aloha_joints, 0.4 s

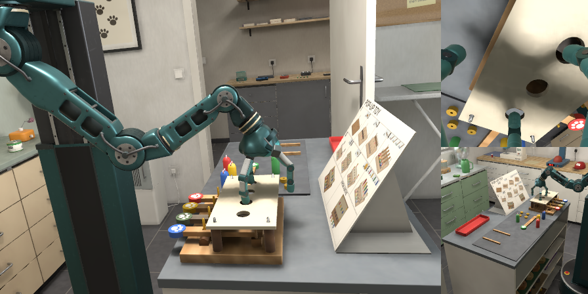R joints -101 36 84 -8 -80 -169, -14 535 105, 0 0 -100, -1 -100 0, 120, tips 0 -69 153, 59 34 152, -59 34 153. Torso joints 678. Base. Camera 828 614 466, -94 -19 -28, -17 98 -10
[-1.771, 0.628, 1.462, -0.133, -1.403, -2.957, 0.81, 0.000, -0.069, 0.153, 0.059, 0.034, 0.152, -0.059, 0.034, 0.153, 0.678, 0.000, 0.000, 0.000]

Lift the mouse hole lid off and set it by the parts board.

[-1.770, 0.620, 1.440, -0.130, -1.376, -2.959, 0.64, 0.000, -0.055, 0.152, 0.047, 0.027, 0.152, -0.048, 0.028, 0.153, 0.678, 0.000, 0.000, 0.000]
